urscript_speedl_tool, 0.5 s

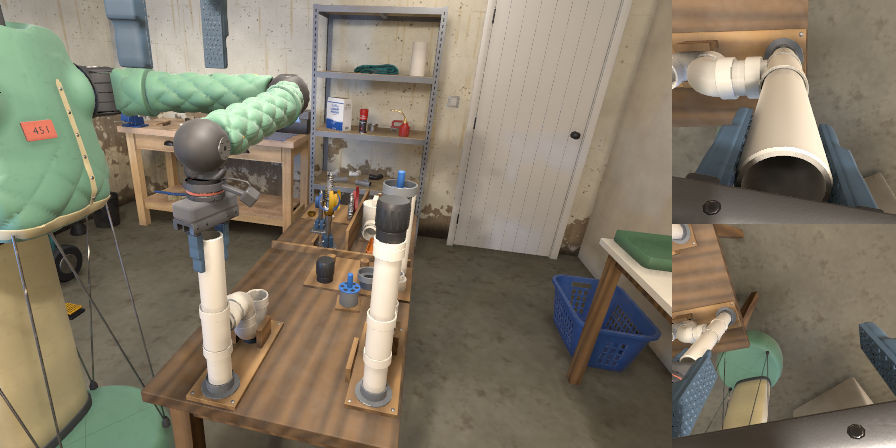R -127 -4 350, 0 100 0, -18 0 -98, 110. L -214 340 638, 0 100 0, -46 0 -89, 48. Base. Camera 655, 2 38 93, 100 -5 0

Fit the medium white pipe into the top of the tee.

speedl(in_tool([0.001, 0.001, 0.001, 0.00, 0.00, 0.00]), a=5) # right
rq_move(0) # right
speedl(in_tool([0.001, 0.000, -0.013, 0.00, 0.00, 0.00]), a=5) # left
rq_move(69) # left
set_base([0.000, 0.000, 0.000])
